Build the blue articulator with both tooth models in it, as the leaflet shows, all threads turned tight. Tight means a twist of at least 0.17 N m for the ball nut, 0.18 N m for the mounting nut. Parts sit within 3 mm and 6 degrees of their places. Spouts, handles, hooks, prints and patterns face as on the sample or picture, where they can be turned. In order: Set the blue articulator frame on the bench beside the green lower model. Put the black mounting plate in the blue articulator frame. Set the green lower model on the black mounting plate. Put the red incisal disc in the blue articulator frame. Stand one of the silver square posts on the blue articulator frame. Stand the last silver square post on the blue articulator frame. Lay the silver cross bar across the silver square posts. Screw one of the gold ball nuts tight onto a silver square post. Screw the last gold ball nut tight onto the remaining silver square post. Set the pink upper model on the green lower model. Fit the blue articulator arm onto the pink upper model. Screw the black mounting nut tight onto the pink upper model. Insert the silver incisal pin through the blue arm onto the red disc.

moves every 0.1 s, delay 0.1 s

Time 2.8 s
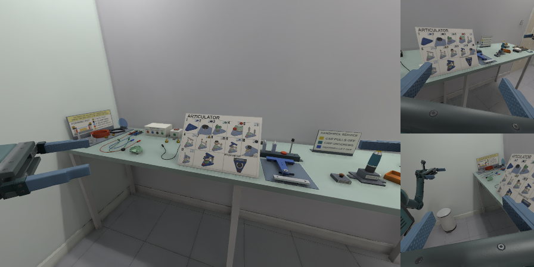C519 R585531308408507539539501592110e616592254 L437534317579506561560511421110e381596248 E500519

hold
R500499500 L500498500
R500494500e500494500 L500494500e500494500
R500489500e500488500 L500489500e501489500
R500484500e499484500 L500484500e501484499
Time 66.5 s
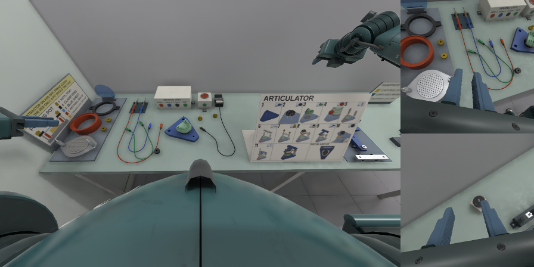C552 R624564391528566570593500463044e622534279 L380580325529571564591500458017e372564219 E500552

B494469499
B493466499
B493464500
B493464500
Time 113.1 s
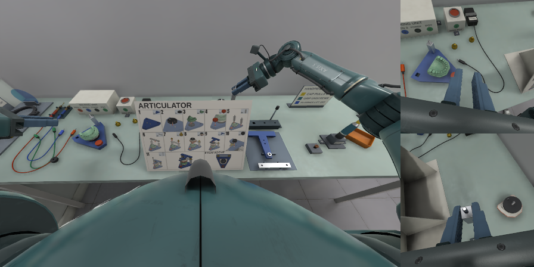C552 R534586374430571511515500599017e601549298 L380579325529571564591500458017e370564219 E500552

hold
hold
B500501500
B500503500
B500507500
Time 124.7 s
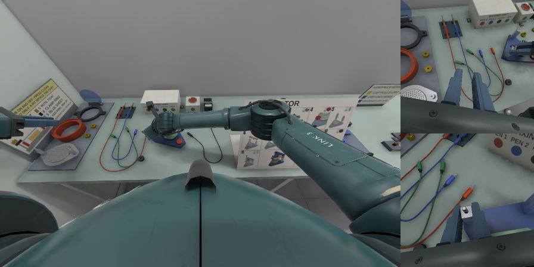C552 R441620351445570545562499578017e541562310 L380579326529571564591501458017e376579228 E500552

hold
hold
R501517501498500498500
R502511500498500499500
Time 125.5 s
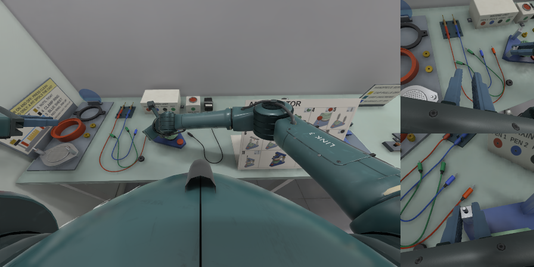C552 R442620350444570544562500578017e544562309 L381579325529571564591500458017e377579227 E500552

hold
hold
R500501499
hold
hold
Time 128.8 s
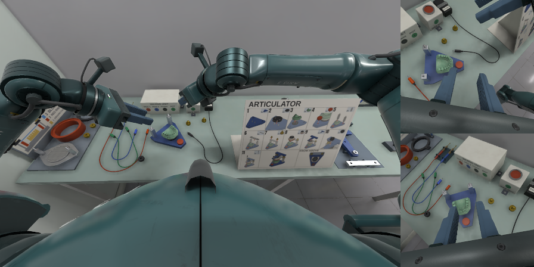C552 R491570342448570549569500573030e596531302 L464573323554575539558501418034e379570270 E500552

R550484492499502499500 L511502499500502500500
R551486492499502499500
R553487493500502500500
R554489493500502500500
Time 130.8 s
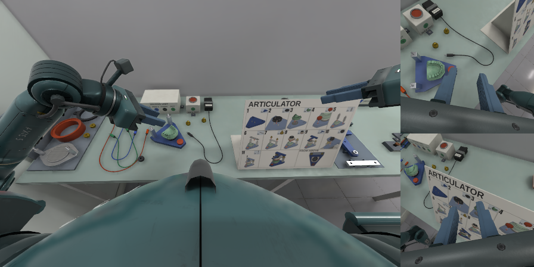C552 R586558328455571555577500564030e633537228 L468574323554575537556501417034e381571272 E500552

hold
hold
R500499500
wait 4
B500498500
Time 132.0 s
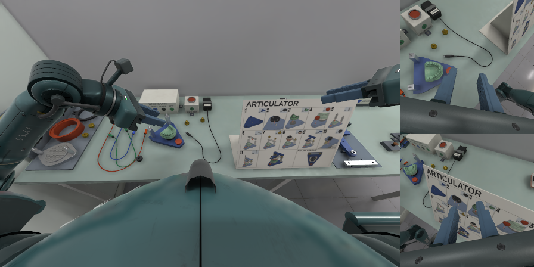C552 R586558328455571555577500564030e633537228 L468574323555575537556501417034e381571273 E500552

B498484500
B497481500
B497479500
B497477500
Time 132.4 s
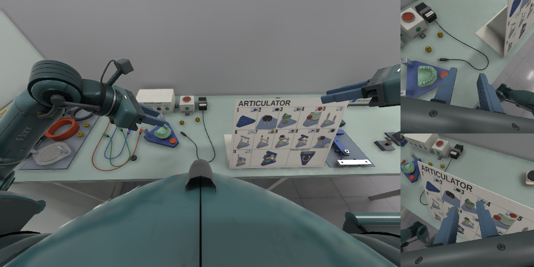C552 R586558328455571555577500564030e633537228 L468574323555575537556501417034e381571273 E500552

B497475500
B497472499
B497470499
B496468500
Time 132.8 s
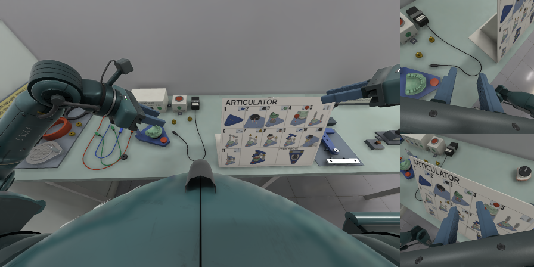C552 R586558328455571555577500564030e633537228 L468574323555575537556501417034e381571273 E500552

B496466500
B496466500
B496465500
B495463500
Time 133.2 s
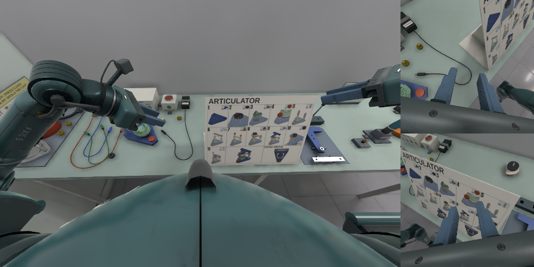C552 R586558328455571555577500564030e631537228 L468574323554575537556501417034e379571273 E500552

B495462500
B495461499
B496461499
B496460500
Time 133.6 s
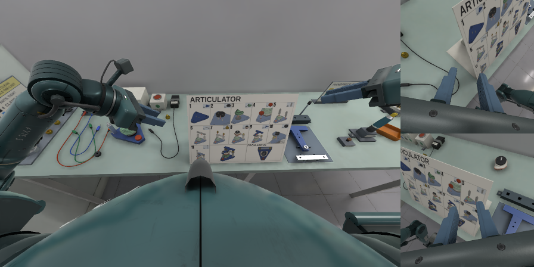C552 R586558328455571555577500564030e633537228 L468574323554575537556501417034e381571273 E500552

B495460500
B495460500
B495460500
B495460500
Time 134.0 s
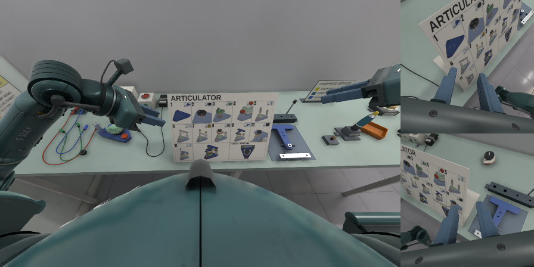C552 R586558328455571555577500564030e633537228 L468574323555575537556501417034e381571273 E500552

B495461499
B496462499
B496463500
B496465500
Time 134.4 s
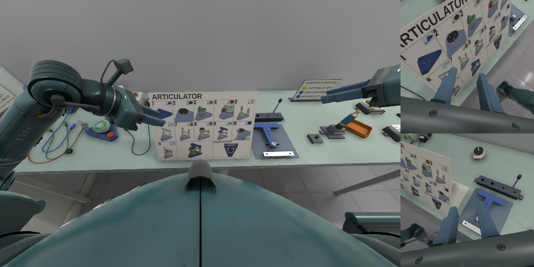C552 R586558328455571555577500564030e633537228 L468574323554575537556501417034e381571272 E500552

R499500500 B496466500
B496467500
B496469500
B496471500
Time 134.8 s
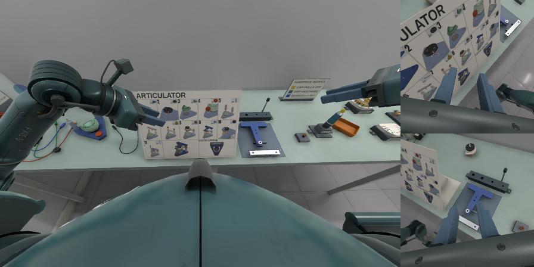C552 R586558328455571555577500564030e633537228 L468574323554575537556501417034e381571272 E500552

B497473500
B497475500
B497477499
B497480499
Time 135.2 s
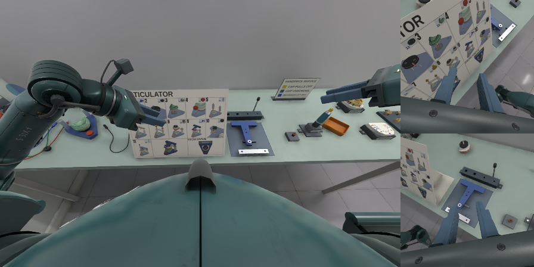C552 R586558328455571555577500564030e633537228 L468574322554575537556501417034e381571272 E500552

B498482500
B498484500
B499487500
B499490500
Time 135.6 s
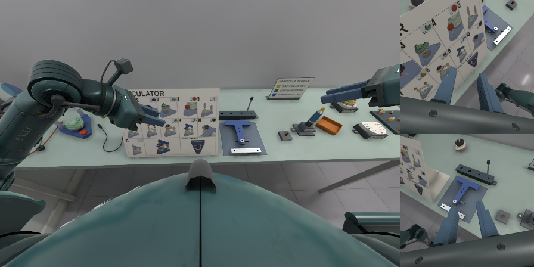C552 R586558328455571555577500564030e632537228 L468574323554575537556501417034e381571272 E500552

B499493500
B499496500
hold
hold
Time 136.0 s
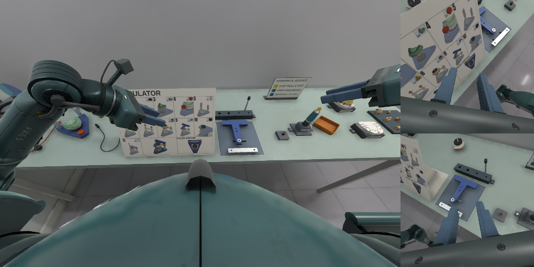C552 R586558328455571555577500564030e633537228 L468574323554575537556501417034e381571273 E500552

hold
L508501499500502500500
L519502498500503500500
L533504499500506500500
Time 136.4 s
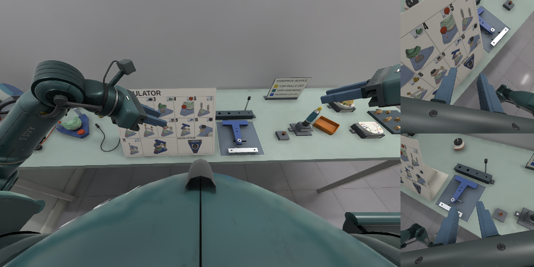C552 R586558328455571555577500564030e633537228 L472574322555575536554501416034e384573275 E500552

L544508499500508500500
L550511500500509500500
L553514500500510501500
L553516501499510501500
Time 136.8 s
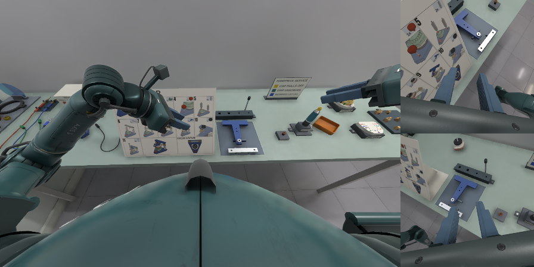C552 R586558328455571555577500564030e633537228 L490578322559575529544501410034e395577285 E500552

L551519501499510501500
L550522502500510501500
L549525504500510500500
L546528505500510500500
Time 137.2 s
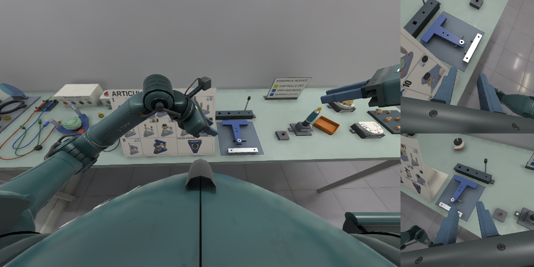C552 R586558328455571555577500564030e633537228 L514588323561577518528500404034e417582296 E500552

L545532506500510501500
L541535507500510501500
L537538509500510500500
L532540510500510500500
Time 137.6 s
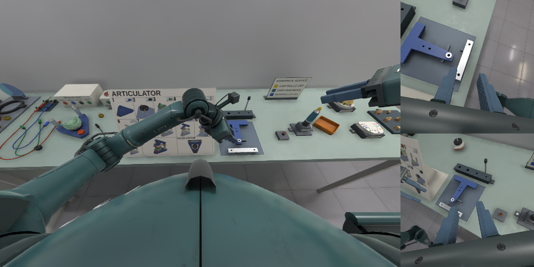C552 R586558328455571555577500564030e633537228 L533603326562578508513500401034e432585297 E500552

L527539509500509500500
L519530507500506500500
L511520506500504500500
L505511503
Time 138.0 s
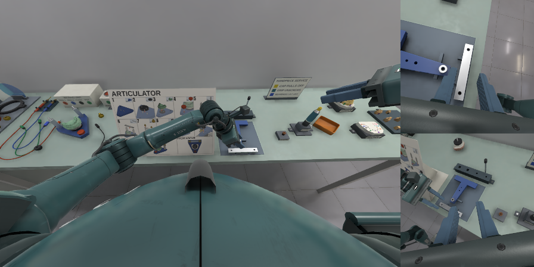C552 R586558328455571555577500564030e633537228 L542616329562578502502500400034e440586297 E500552

hold
hold
hold
L502503501
L505508501
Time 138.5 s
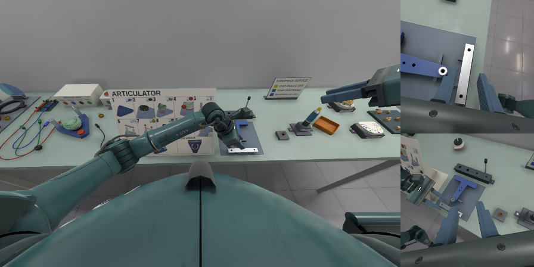C552 R586558328455571555577500564030e633537228 L542618329562578501502500400034e441586297 E500552

L509514500
L512518500e513507493
L512519500500499500500
L509519500
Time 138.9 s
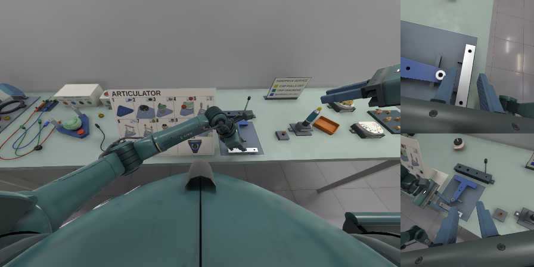C552 R586558328455571555577500564030e633537228 L546623329562578501502500400034e445588295 E500552

L505516500
L502513500
L500509500
L500506500
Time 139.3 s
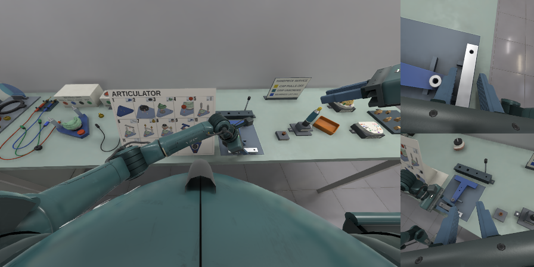C552 R586558328455571555577500564030e633537228 L548631329562578502502500400034e448590293 E500552

L500503500
hold
L500500500500500500475
hold
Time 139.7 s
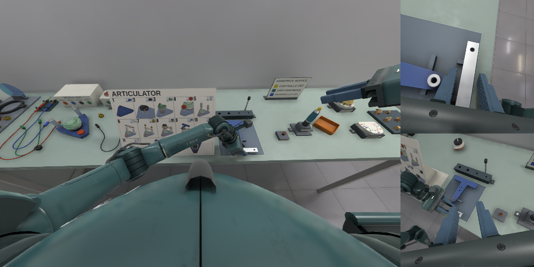C552 R586558328455571555577500564030e633537228 L548632329562578502503500400034e448590293 E500552

hold
hold
hold
hold
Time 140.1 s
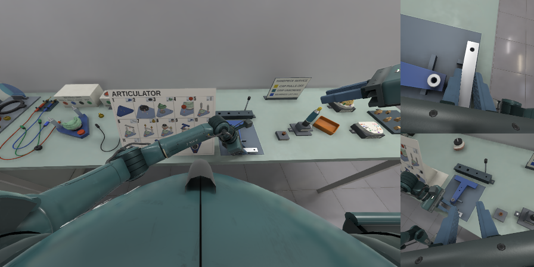C552 R586558328455571555577500564030e633537228 L548632329562578502503500400019e448590293 E500552

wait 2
L499495499
L498489498500499500500
L495478496500498500500
L491469493500497500500
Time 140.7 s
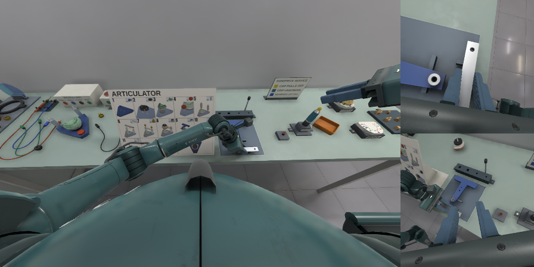C552 R586558328455571555577500564030e633537228 L547627328562578503504500400019e446590294 E500552

L486461489500496500500
L482455486500494500500
L480454485500494500500
L477455485499494500500
